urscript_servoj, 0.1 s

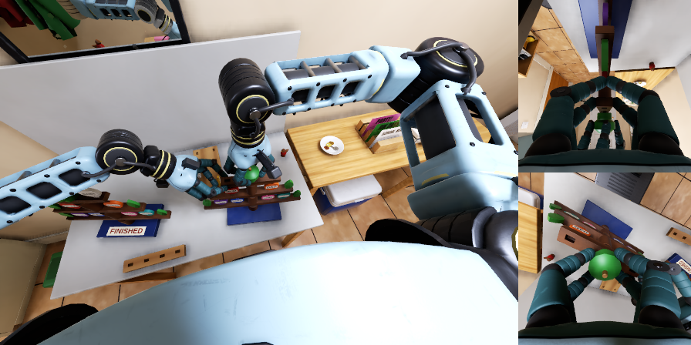R joints 95 31 -86 125 -84 92 162, 330 -47 281, 1 1 -100, -38 93 1, 24, tips 19 -20 130, 19 21 130, -19 22 130, -19 -21 130. L joints 71 59 -82 129 -82 55 55, 343 41 232, -8 -64 -77, 99 -13 0, 0, tips 19 8 128, 19 -5 126, -19 -17 131, -19 17 131. Torso joints 772. Base. Head -14 60. Camera 117 -16 655, 48 -12 -87, -24 -97 0
servoj([1.6509, 0.5471, -1.5008, 2.1754, -1.4607, 1.6121, 2.8192]) # right
rq_move(200) # right
set_thumb([0.019, -0.020, 0.130]) # right
set_index([0.019, 0.021, 0.130]) # right
set_middle([-0.019, 0.022, 0.130]) # right
set_ring([-0.019, -0.021, 0.130]) # right
servoj([1.2315, 1.0287, -1.4246, 2.2556, -1.4228, 0.9629, 0.9603]) # left
rq_move(255) # left
set_thumb([0.019, 0.008, 0.128]) # left
set_index([0.019, -0.005, 0.126]) # left
set_middle([-0.019, -0.017, 0.131]) # left
set_ring([-0.019, 0.017, 0.131]) # left
set_torso([0.772])
set_base([0.000, 0.000, 0.0000])
set_head([-0.2430, 1.0488])

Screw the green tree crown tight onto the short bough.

servoj([1.6475, 0.5492, -1.5055, 2.1750, -1.4654, 1.6057, 2.8709]) # right
rq_move(190) # right
set_thumb([0.019, -0.023, 0.130]) # right
set_index([0.019, 0.024, 0.130]) # right
set_middle([-0.019, 0.025, 0.130]) # right
set_ring([-0.019, -0.024, 0.130]) # right
servoj([1.2309, 1.0291, -1.4242, 2.2538, -1.4207, 0.9634, 0.9580]) # left
rq_move(213) # left
set_thumb([0.019, 0.017, 0.132]) # left
set_index([0.019, -0.018, 0.131]) # left
set_middle([-0.019, -0.016, 0.131]) # left
set_ring([-0.019, 0.016, 0.132]) # left
set_base([0.000, 0.000, -0.0003])
